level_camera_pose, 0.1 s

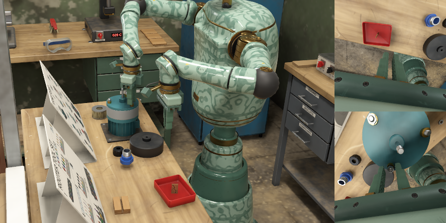R -113 814 1725, 0 100 0, 30 0 95, 23. L 29 738 1388, 0 100 0, -32 0 95, 10. Base. Camera 979, 2 45 90, 100 -4 0
R472703681500600500530500595023 L507685597500600500468500595010 B500500500

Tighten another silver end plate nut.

R472703681500600500525499597023
